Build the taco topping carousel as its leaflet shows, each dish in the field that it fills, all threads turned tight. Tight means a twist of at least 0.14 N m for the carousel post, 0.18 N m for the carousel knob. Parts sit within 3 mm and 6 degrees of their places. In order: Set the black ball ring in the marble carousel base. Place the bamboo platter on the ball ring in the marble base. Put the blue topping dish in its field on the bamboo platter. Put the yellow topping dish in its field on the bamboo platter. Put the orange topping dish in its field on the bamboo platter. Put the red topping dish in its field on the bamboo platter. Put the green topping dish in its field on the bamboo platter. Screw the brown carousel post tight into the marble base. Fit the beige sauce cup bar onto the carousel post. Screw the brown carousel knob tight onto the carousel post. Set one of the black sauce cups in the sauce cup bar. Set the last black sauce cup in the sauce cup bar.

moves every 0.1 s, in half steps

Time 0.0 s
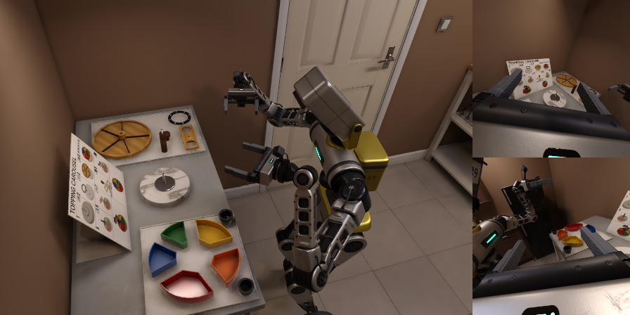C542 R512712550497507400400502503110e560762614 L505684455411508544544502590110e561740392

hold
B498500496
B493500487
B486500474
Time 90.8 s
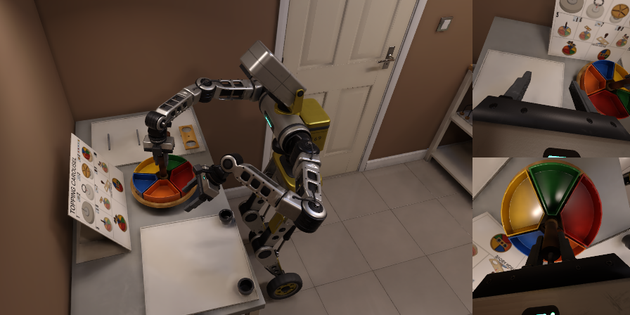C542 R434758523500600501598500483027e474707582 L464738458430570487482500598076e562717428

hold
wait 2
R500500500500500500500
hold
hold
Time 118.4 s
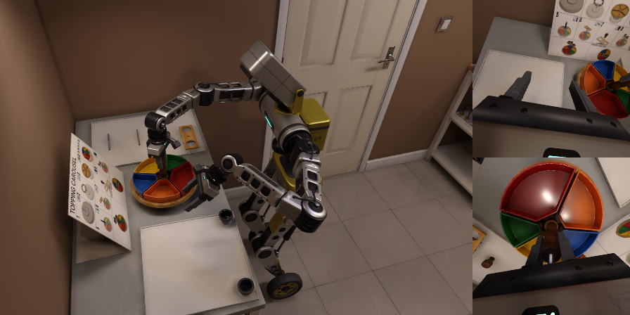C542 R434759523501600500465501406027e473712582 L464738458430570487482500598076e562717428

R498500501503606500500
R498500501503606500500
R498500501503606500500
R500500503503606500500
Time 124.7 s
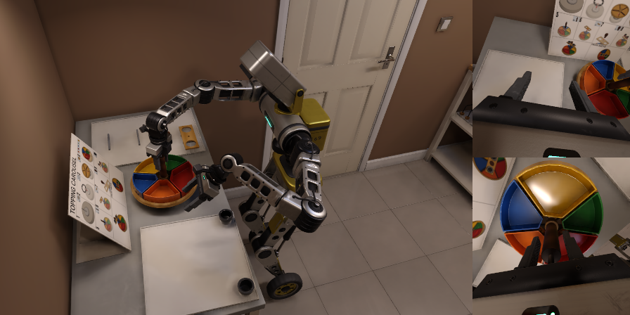C542 R434759523499600501542500591044e473709583 L464738458430570487482500598076e562717428

R500500500
hold
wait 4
R500488500
R500472500
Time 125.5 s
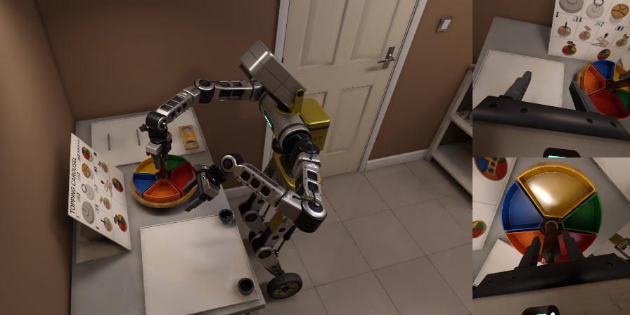C542 R433757523499600501542500591044e473709583 L464738458430570487482500598076e562717428

R500446500
R501424502500500500504
R501410504502494503500
R501414512503490508505
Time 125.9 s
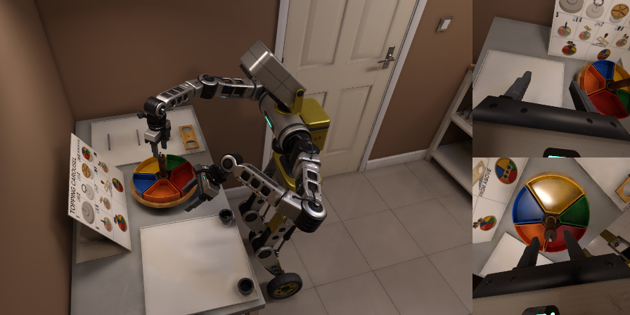C542 R434740524497600502539500592054e476702580 L464738458430570487482500598076e562717428

R505440529504486512500
R508474549505482514505
R511508567504482512500
R514534577504482512505e480496611
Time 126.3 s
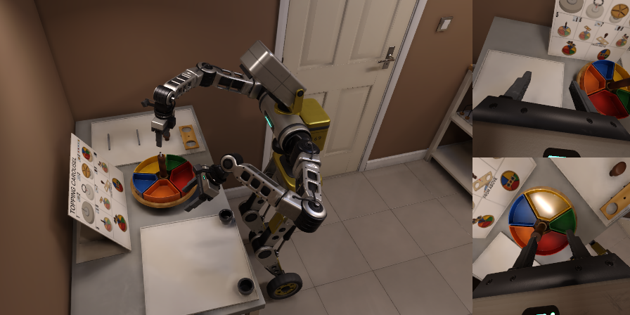C542 R436737536486599504527500596064e473696595 L464738458430570487482500598076e562717428

R518548585503480513500
R520552588504478515505
R520554588504478515500
R520554585503480513505
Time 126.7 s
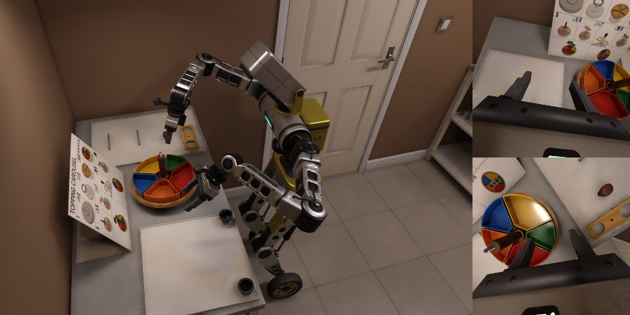C542 R440748555474596502511500599074e472698621 L464738458430570487482500598076e562717428

R520554585503480513500
R519554587502478516504
R519554587501478514500
R519554587501480514505
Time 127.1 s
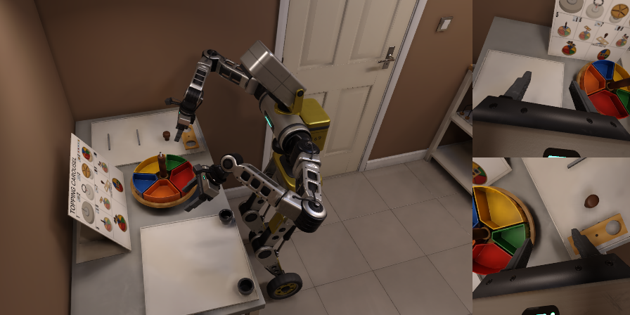C542 R444760575463593498495500600083e478705644 L464738458430570487482500598076e562717428

R519552584499480516500
R519552584498480514505
R520552585497482512500
R522552584499482511505
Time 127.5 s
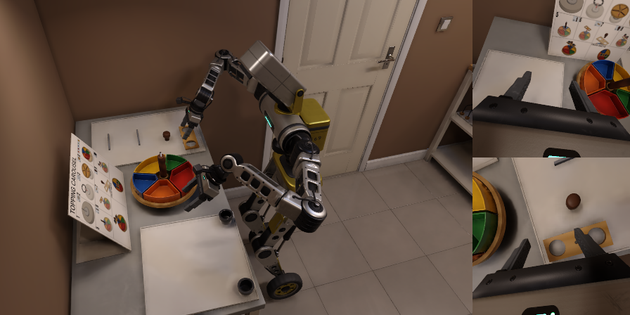C542 R448772593453588490480501598093e493715665 L464738458430570487482500598076e562717428

R520550578499484511500
R515546569499488511500
R510538545499492506500
R504528522
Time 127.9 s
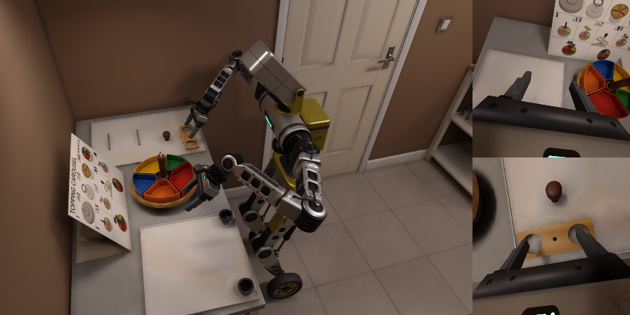C542 R451781606449585485471500596092e511722677 L464738458430570487482500598076e562717428

R500516510500500500500
hold
hold
hold
hold
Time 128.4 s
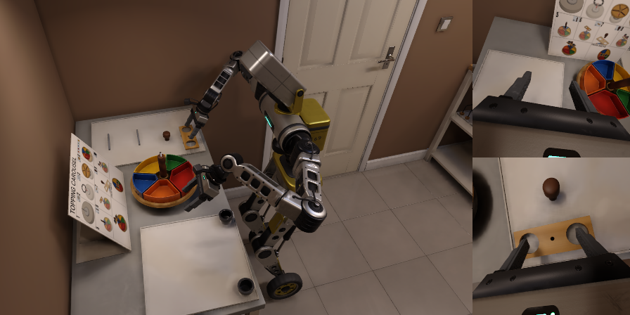C542 R451783607449585485471500596092e512723678 L464738458430570487482500598076e562717428

hold
hold
R497514500
R495528496
R495534496
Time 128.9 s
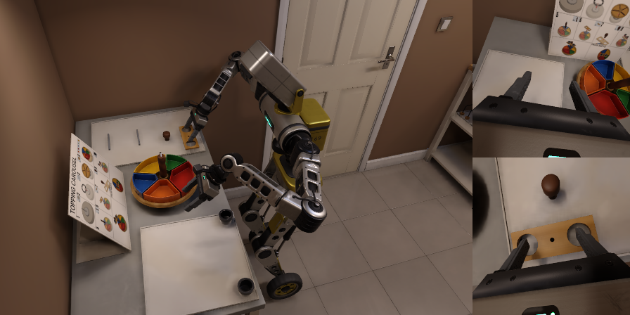C542 R450787606449585485471500596092e511723677 L464738458430570487482500598076e562717428

R497530500
R500516500
hold
R500500500
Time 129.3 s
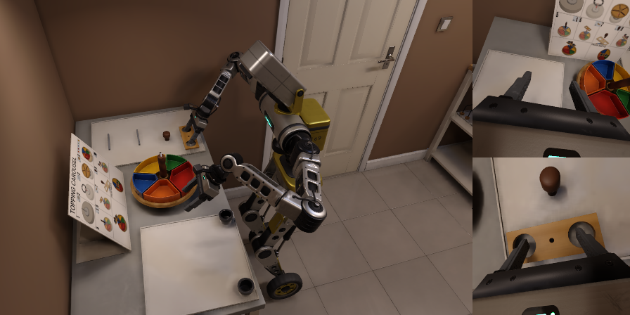C542 R450790606449585485472500596092e510724676 L464738458430570487482500598076e562717428

R500500500500500500460
R500500500500502500460
R500500500500500500460
R500500500500500500460
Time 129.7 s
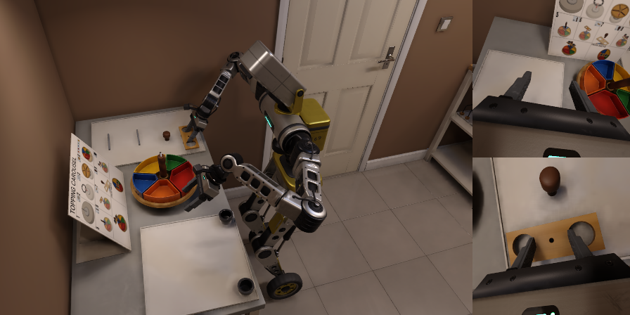C542 R450790606449585485472500596062e510724676 L464738458430570487482500598076e562717428

R500500500500500500490
R500500500500500500490
R500500500500500500490
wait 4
R500488500
R499472498
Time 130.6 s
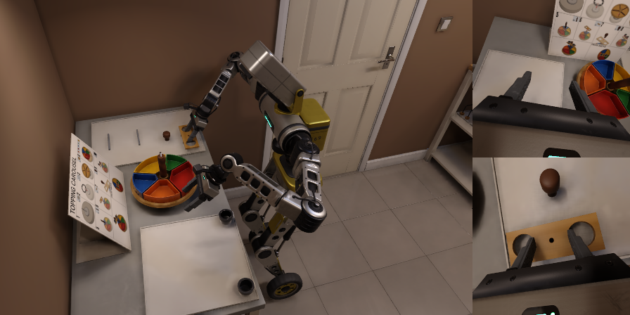C542 R450788606449585485472500596062e510724677 L464738458430570487482500598076e562717428

R498446494
R497426487
R494416469e477474487
R489414450e452464474
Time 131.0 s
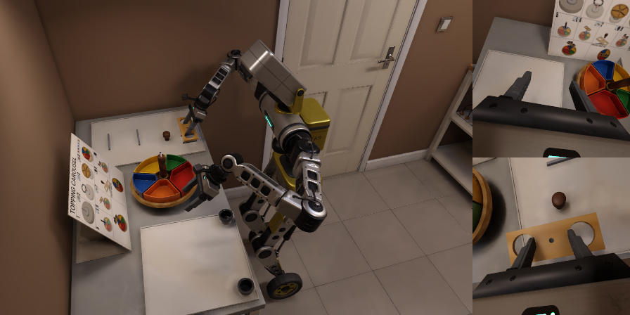C542 R449771601449585485472500596062e508720676 L464738458430570487482500598076e562716428

R486420435e434456457
R483430425
R482438418
R483446412
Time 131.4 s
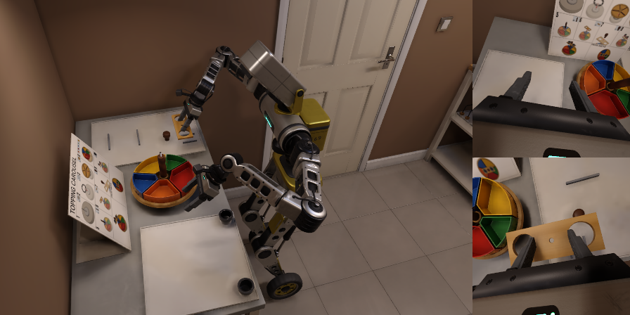C542 R446756584449585486472500596062e493710664 L464738458430570487482500598076e562717428

R480452409
R479456407
R479456407e454460417
R481454406e462460411
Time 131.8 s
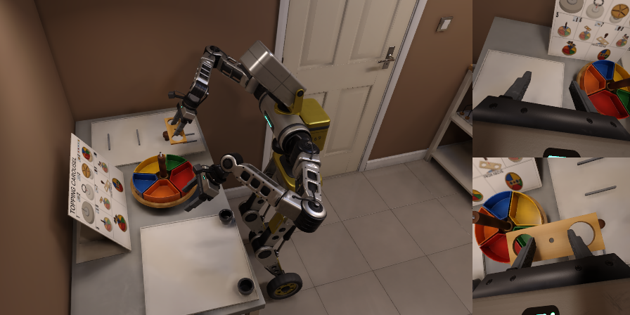C542 R441746563449585486472500596062e480701645 L464738458430570487482500598076e562717428

R481456406e469466410
R479456407e476470410
R479456407
R482458408
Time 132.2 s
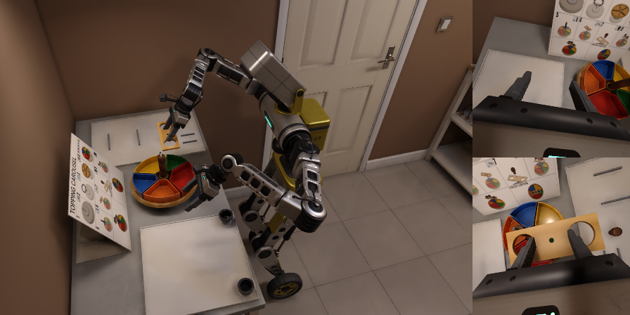C542 R437737543449585486472500596062e474694625 L464738458430570487482500598076e562717428

R481464406498498501500
R480472409
R484496427
R488516449
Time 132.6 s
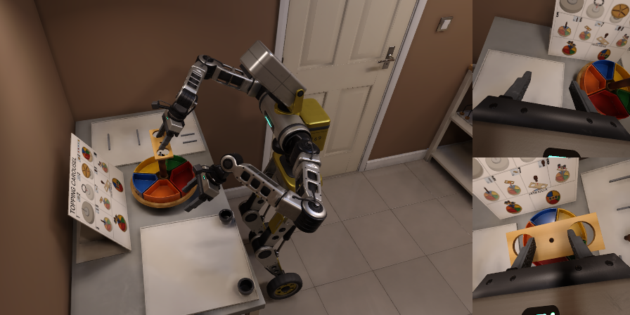C542 R433733524450585485472500596062e473693605 L464738458430570487482500598076e562717428

R493526475
R497526492
R500518500
hold
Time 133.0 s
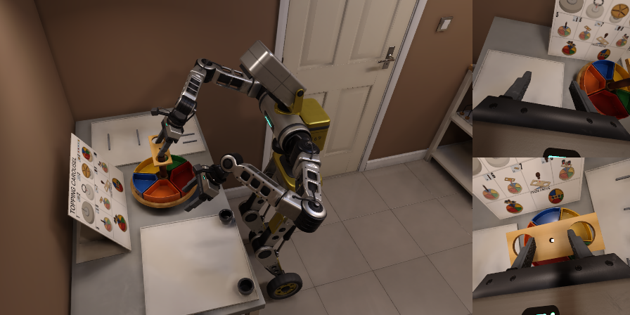C542 R433738522449585485471500596062e473695602 L464738458430570487482500598076e562717428

hold
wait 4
R500508500
R500518500500502500500
R500524500
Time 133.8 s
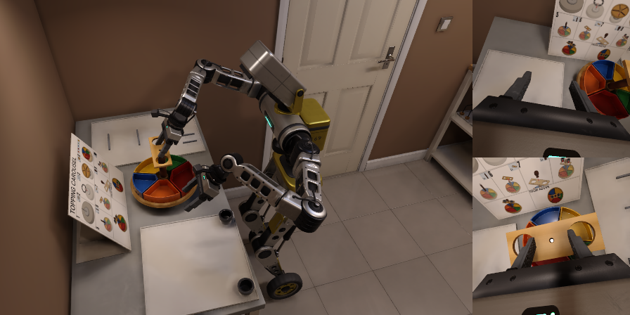C542 R433740523449585485472500596062e472696602 L464738458430570487482500598076e562717428

R500524500
R500522500
R500520500
R500514500
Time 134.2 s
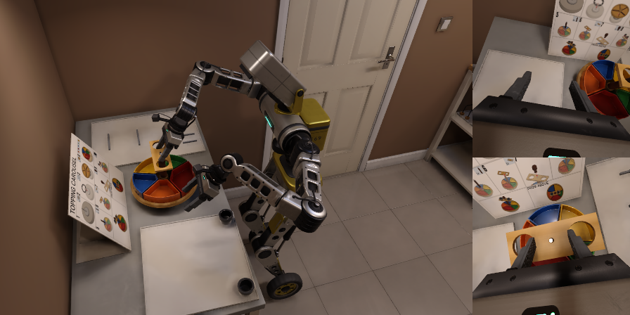C542 R433745522449585485472500596062e472698602 L464738458430570487482500598076e562717428

hold
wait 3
R500500500500500500514
hold
hold
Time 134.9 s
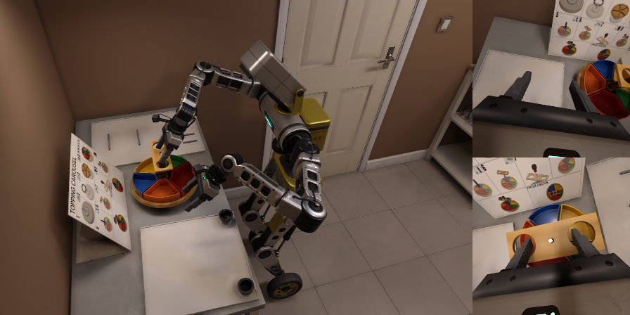C542 R433745522449585485472500596076e471698602 L464738458430570487482500598076e562717428

hold
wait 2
R500490500
R500476500
R501462504500496497500
